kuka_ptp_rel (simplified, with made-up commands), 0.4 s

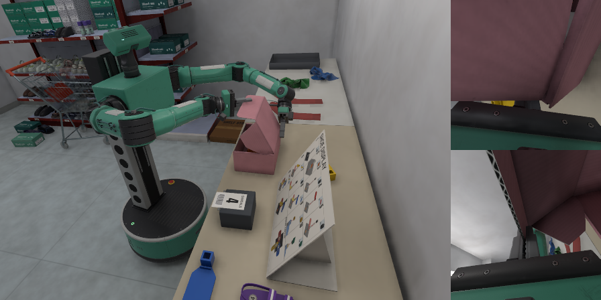R joints 105 25 -105 118 3 -50 16, 608 96 1043, 76 65 -8, -9 -2 -100, 2. L joints 88 38 -92 71 126 -57 31, 747 147 863, 13 -69 -71, -12 70 -71, 0. Torso joints 496. Base. Camera 1031 -920 1524, -41 73 -55, 90 43 -9

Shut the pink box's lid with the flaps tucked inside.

R: PTP_REL {A1 -11.54, A2 -0.98, A3 -1.62, A4 -3.90, A5 -30.76, A6 -5.31, A7 3.19}
R: GRIP(16.3)
L: PTP_REL {A1 -0.52, A2 -0.02, A3 -0.07, A4 -0.06, A5 -0.06, A6 0.40, A7 -0.38}
SET_torso({t1 6.4})
